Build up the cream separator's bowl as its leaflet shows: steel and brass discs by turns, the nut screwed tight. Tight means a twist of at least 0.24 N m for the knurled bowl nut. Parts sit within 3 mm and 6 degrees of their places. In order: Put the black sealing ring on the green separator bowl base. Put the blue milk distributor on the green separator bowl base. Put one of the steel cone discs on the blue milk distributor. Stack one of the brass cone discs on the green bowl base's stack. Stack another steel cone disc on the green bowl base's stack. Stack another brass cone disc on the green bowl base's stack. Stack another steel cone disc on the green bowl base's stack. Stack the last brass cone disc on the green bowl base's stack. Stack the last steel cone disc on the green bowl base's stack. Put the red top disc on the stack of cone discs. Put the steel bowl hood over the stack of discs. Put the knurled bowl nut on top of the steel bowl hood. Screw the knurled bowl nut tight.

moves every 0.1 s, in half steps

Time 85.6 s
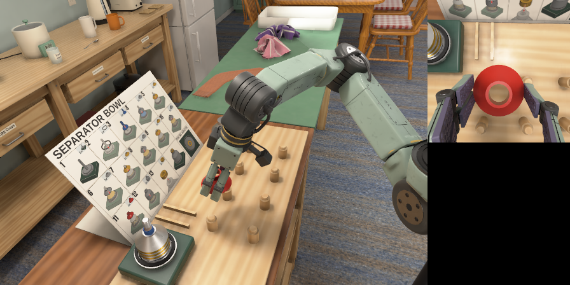C537 R492622380468594513536499593069e575584434

R412472435499480503500e401508459
R412476435499480503500e395524457
R412480435501482502500e405514449
R415486436501484502500
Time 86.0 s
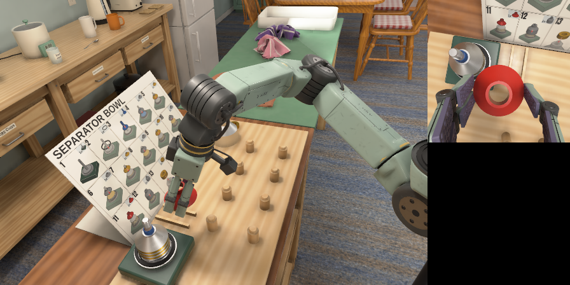C537 R474616366466594508522500597069e554586424

R420492438499486503500
R433498450499490503500
R454500467501494502500
R476500484
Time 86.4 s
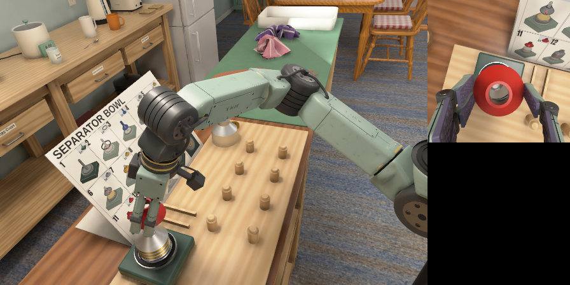C537 R461615356466594505515500599069e542585413

R492500497
hold
hold
R500520500
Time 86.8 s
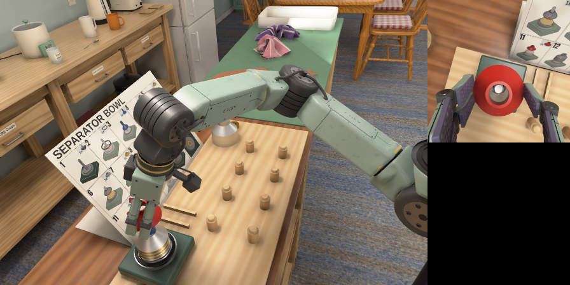C537 R459615355465594505515500599069e541585413

R500542500
R498560501
R500564500
R500554500
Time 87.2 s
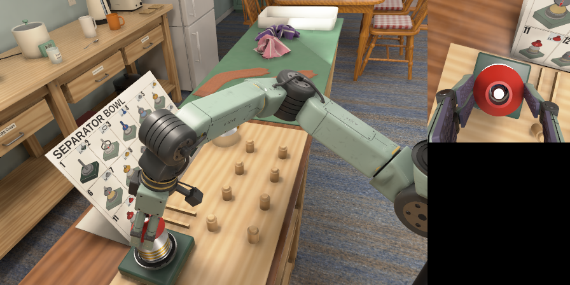C537 R459626355465594506515500599069e541590415

R502538499
R500518500
hold
hold
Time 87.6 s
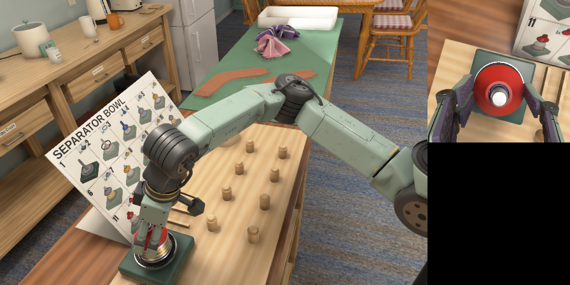C537 R459631355465594505515500599069e541592416

R500498500500500500514
R500500500500500500513
hold
hold
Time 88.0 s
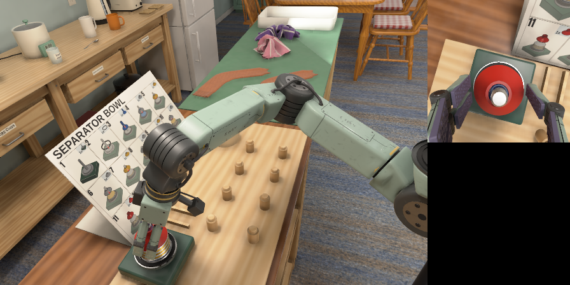C537 R459631355465594505515500599081e541592416

hold
hold
R521490498500500500528
R546482500
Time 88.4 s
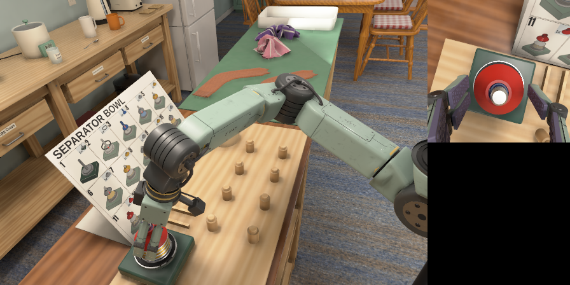C537 R460630355465594505515500599082e541592417

R566480522501504502500
R575484549501510502500
R571490576500514500500
R562498596500516500500
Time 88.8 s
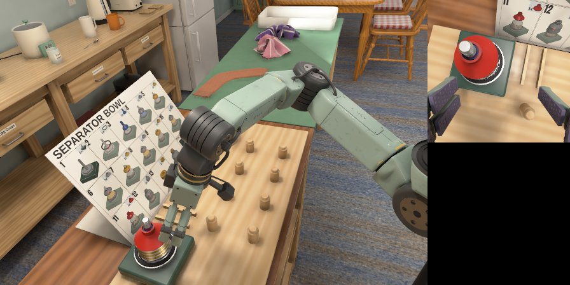C537 R475627364464593508521500598110e554590426

R548504604501518502500
R542508606501520502500e579522549
R539510609501522502500
R539510607501524502500
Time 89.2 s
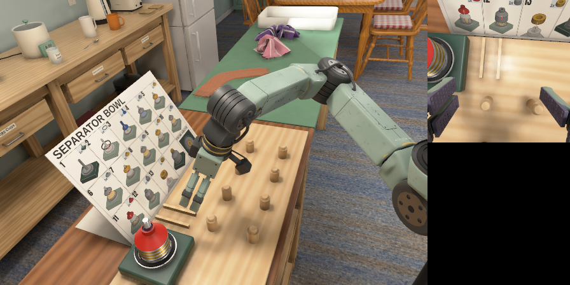C537 R483628383463592512532500595110e572594437

R538508606501524502500
R539508607503524503500
R539510609503524503500
R539510609503524503500
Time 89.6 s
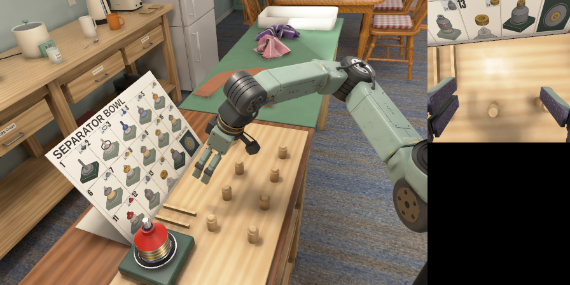C537 R492630409464591520550500587110e589597443

R538508610503524503500
R538508606503522501500
R539510609503522501500e561522507
R539510607503520503500e556526505
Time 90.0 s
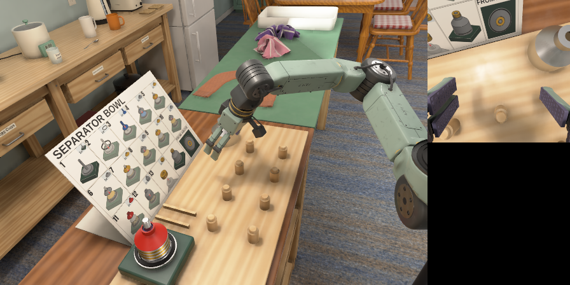C537 R500632432466590527563500577110e603601445

R537508604503518503500
R535508598503516501500
R528506577502512499500
R520506552502508499500
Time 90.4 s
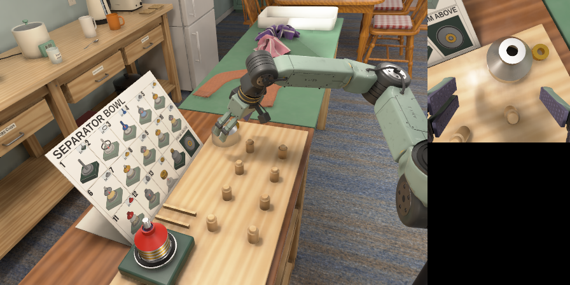C537 R508634452469589532572500570110e613605445

R509502527
hold
R500500500501500502500
R500500500
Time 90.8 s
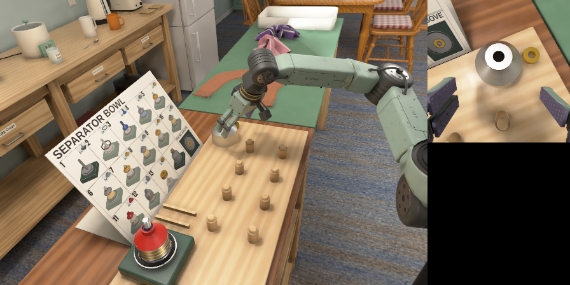C537 R509634456469589533573500569110e614605445

hold
R498500501
R489508509
R479516522
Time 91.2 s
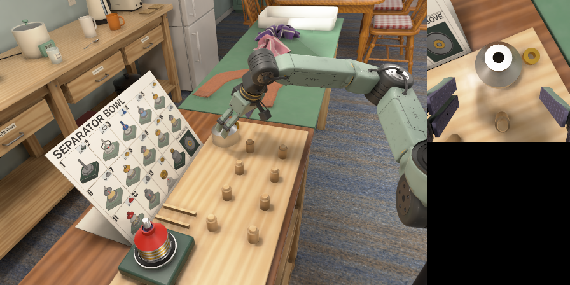C537 R508634456469589533573500569110e614605445

R467532535
R463544541
R466552534
R477550523
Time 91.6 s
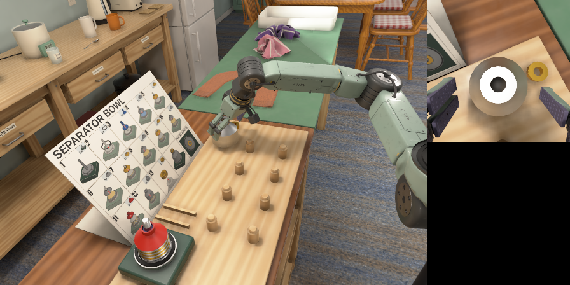C537 R501643464469589533573500568110e608609446

R488540512
R494530507
R499516503
hold
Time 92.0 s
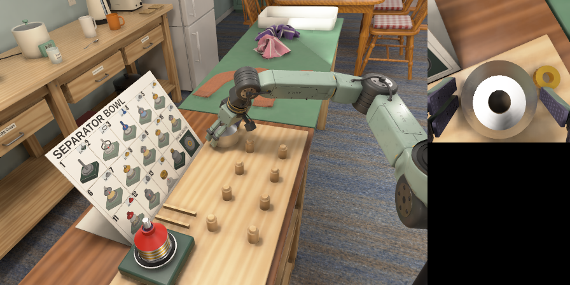C537 R499650466469589533573500569110e607612446

hold
hold
R500500500500500500468
hold
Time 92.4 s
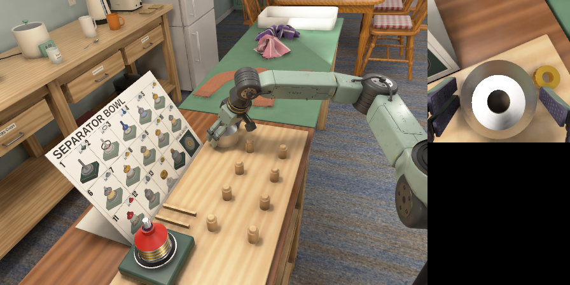C537 R499650466469589533573500568107e607613446

hold
hold
hold
hold
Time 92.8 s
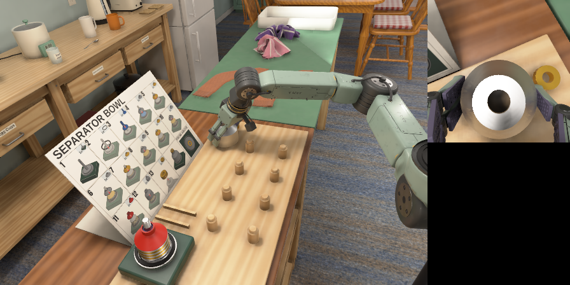C537 R499649466469589533573500569090e607613446

hold
hold
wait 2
R499478498
R496454491500498500500
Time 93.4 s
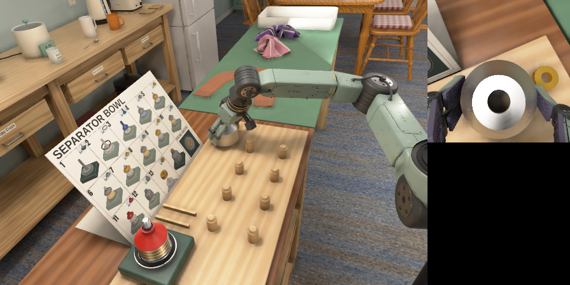C537 R499648466469589533573500569090e607612446

R488436466500492500500e481472497
R476432438500486500500e472470496
R467442416500484500500e464470496
R462454405500482500500
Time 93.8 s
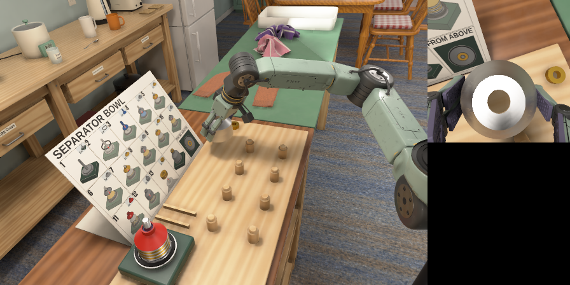C537 R494634451466589530566500575090e602605446

R462466399500480500500
R462468399500478500500
R462468399500476500500
R462470399500476500500
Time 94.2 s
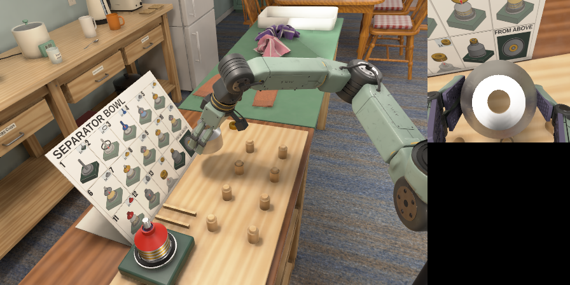C537 R486627430461589524552499585090e593600444

R462468399500474500500
R461468397498474501500
R460468400498474501500e436486481
R460470400500474500500
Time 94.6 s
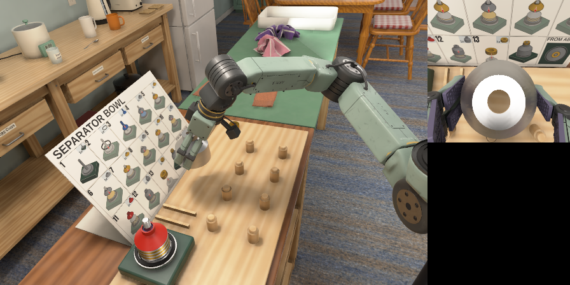C537 R478621411458589517538500593090e580596440

R461470397500474500500
R460470395498476501500
R462472399498476501500
R462474399500476500500
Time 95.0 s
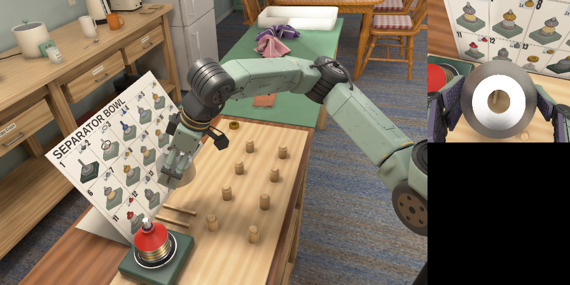C537 R469615387456589508518500598090e566591434

R460476395501478502500
R460482395501480502500
R461488397498482501500
R463492403498484501500
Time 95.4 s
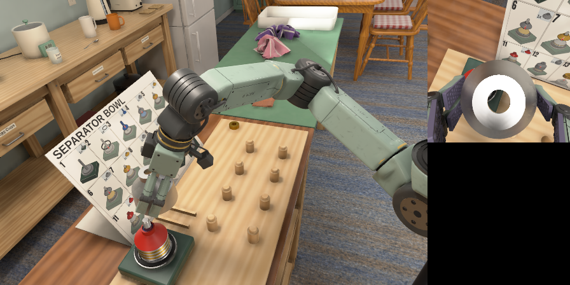C537 R461612365455589502504500600090e552587424

R470494424501488502500
R480498448501492502500
R491500473
hold
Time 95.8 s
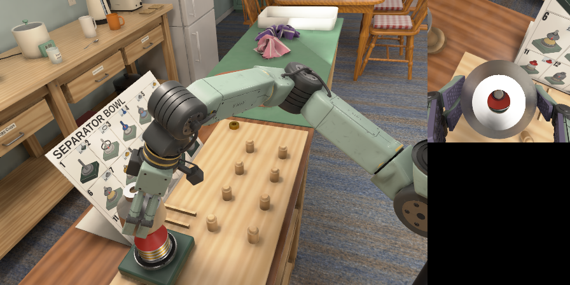C537 R457612355455589500499499600090e545586417

R500498500
hold
R500502500
R500518500
